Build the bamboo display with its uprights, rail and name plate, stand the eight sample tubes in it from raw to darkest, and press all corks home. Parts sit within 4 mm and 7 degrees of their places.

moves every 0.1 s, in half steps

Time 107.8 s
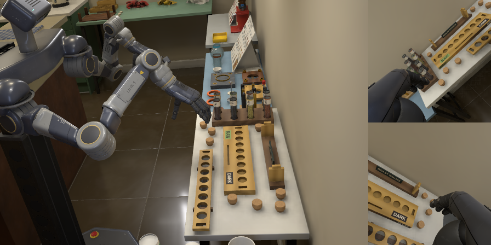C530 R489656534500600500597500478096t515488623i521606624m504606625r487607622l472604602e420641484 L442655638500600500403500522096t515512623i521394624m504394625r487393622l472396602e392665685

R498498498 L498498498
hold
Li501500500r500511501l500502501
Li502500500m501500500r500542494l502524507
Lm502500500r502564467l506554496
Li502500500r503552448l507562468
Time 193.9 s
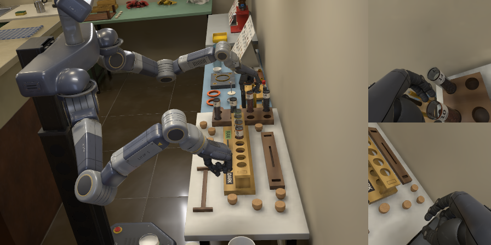C530 R506675477500600500594500534000t517547621i521573625m505533583r490540566l479539559e419666462 L554696651500600500404499473038t515480624i524426625m506427625r490460566l479461559e459669671

L498536500i500505500m500505500
L496526500t500497500i500505500m500505500
L498512502t500497500i500505500m500505500e500500502
L498502502t500496500i500505500m500505500
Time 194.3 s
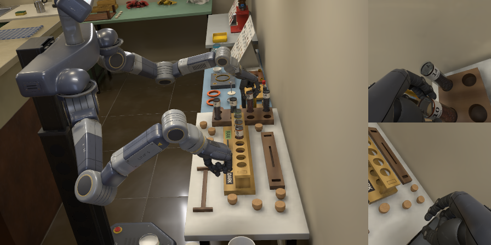C530 R506675477500600500594500534000t517547621i521573625m505533583r490540566l479539559e419666462 L554701651500600500404500473029t515477624i524433626m506433625r490460566l479461559e457671671

Li500505500m500505500
Lt500501500i500506500m501500500
Lt500497499i500502499m500501499
L498494500t501492499i499502499m500503499r500499499l500500499
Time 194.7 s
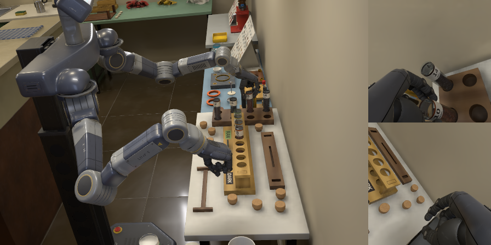C530 R506675477500600500594500534000t517547621i521573625m505533583r490540566l479539559e419666462 L554701651500600500404500473027t515477624i524436626m506435625r490460565l479461559e457671671

L498470500t501489498m500504499r500500497l500500497
L498438500502500498500t501492499m500503499
L496412496i500504499r500500497
L492402486500500496500m500504499r500500497l501499498e524456506
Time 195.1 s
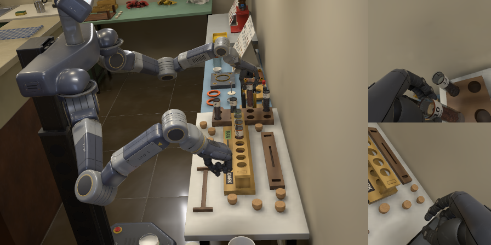C530 R506675477500600500594500534000t517547621i521573625m505533583r490540566l479539559e419666462 L554687651501600501404501473026t516475624i524435626m506435625r490460562l479461556e460667672

L487408462500500496500t500492499l501499498
L479424438502500496500t500491498i499505499m500505498r500500497l501499498
L472448415502500494500t500490498i499506499m500506498l500500498
L468468401r500499497l500500498
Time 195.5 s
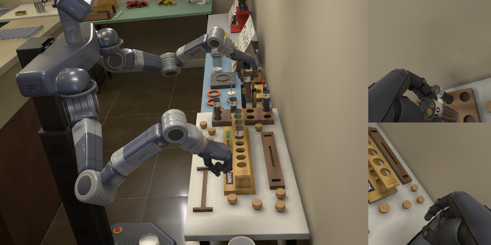C530 R506675477500600500594500534000t517547621i521573625m505533583r490540566l479539559e419666462 L549672635505600501404506473025t515475624i524435626m506435625r490460559l479460554e465661670

L466478397502500496500t500489497m500506498l500500498e529490463
L466478397502500494500t500488497i499506498l500499498e529486461
L468478399r500499499e531486453
L466480399500500496500e533484445
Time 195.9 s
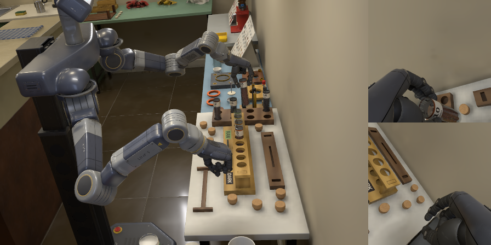C530 R506675477500600500594500534000t517547621i521573625m505533583r490540566l479539559e419666462 L543668615508600502404509473025t515475624i524436625m506435625r490459557l478459552e471658661

L466480399502500496500
L466478397502500496500r499499499
L468478399500500494500
L468480399500502494500e523476428
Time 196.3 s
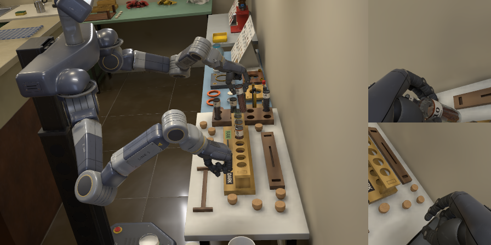C530 R506675476500600500594500534000t517547621i521573625m505533583r490540566l479539559e419666462 L536663589513599504405513473025t515475624i524436625m506435625r490458556l478459551e478655646

L466480399502502496500e519474422
L466482401502500496500e516472416
L468496403500500496500e507482420
L470516411500500494500e497500430
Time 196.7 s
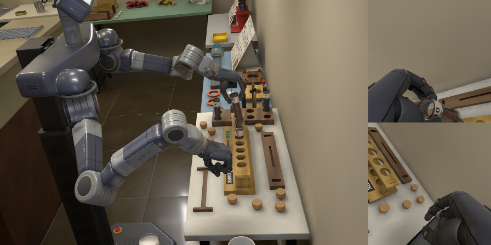C530 R506675476500600500594500534000t517547621i521573625m505533583r490540566l479539559e419666462 L529662567516599505405517474025t515475624i524436625m506435625r490458556l478459551e481650629

L477552440500500494500e491522456
L487578470500500496500e486540486
L494572492500500496500e488538502
L498552502
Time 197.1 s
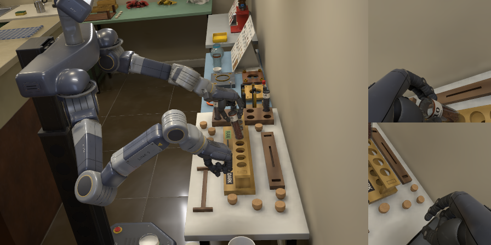C530 R506675477500600500594500534000t517547621i521573625m505533583r490540566l479539559e419666462 L527676560519598506406520474025t515475624i524436625m506435625r490458556l478459551e478656623

L498528504
hold
hold
hold
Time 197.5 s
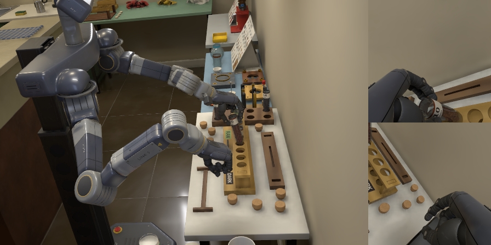C530 R506675476500600500594500534000t517547621i521573625m505533583r490540566l479539559e419666462 L527679560519598506406520474025t515475624i524436625m506435625r490458556l478459551e478658624

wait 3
L498498504
hold
L498498504
Lt502488497m500507497r500499499
hold
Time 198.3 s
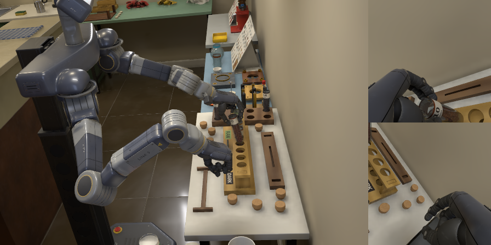C530 R506675476500600500594500534000t517547621i521573625m505533583r490540566l479539559e419666462 L527679561519598506406520474025t515475624i524436625m507436625r490457556l478459551e478658624

L498500502
L498504500502500500500
L498506500504500500500
L498506502
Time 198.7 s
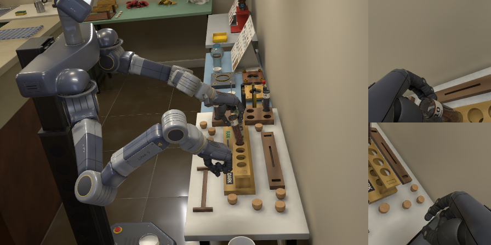C530 R506675476500600500594500534000t517547621i521573625m505533583r490540566l479539559e419666462 L527680560519598507406521474025t516475624i524436625m507436625r490457556l478459551e478658624

L496506502
L494502502
L496502502498500502500
L500504502498500506500
